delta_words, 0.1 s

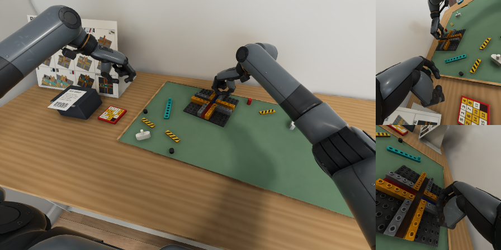R 144 423 571, -1 100 1, -77 -1 64, 0, tips 16 41 105, 24 49 107, 6 44 69, -13 40 61. L -239 333 524, 0 100 1, -91 0 -41, 7, tips 17 -30 107, 25 -63 109, 6 -44 75, -13 -40 67. Base. Camera 457, 0 73 68, 100 0 0

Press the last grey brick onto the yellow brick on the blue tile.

R right 3 down 10 near 1 tipaway 0t504512494i499487492m500500497r500500498 L right 1 away 1 tipaway 0t500500500i500500500m500501500r500500500 B500500500
